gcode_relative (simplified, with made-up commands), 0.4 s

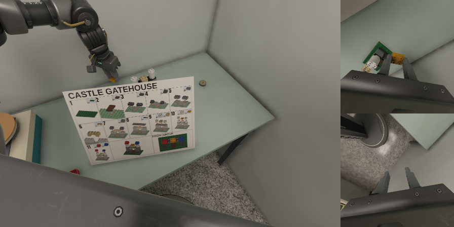R 379 -330 405, 0 0 -100, 100 2 0, 43. L 590 393 132, 10 -2 -100, 21 98 0, 31. Base. Camera 120 17 626, 56 13 -82, 23 -97 0

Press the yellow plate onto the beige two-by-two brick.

T2 G91 G1 X48.8 Y-76.7 Z7.7 A-0.6 B-0.1 C-20.9 S0.0
